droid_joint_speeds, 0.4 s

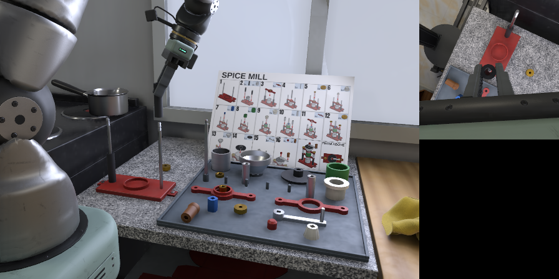R joints 26 27 21 101 13 71 49, 493 7 262, -22 39 -89, 87 50 0, 19. Torso joints 563. Camera -289 -352 414, 91 27 -30, 29 -96 1

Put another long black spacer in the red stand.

[0.00, 0.02, -0.01, 0.05, 0.00, -0.06, -0.02, 0.91, 0.000]
